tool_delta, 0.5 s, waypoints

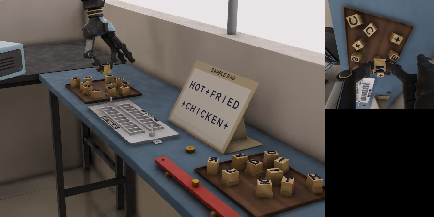R -220 433 1770, 16 98 -14, 79 -4 62, 24, tips 0 -25 175, 30 105 172, 0 23 178, -30 105 172. Camera 535, 0 33 95, 100 0 0

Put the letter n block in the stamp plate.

R384436516503500509485t500511497i500497502m500483493r500497502
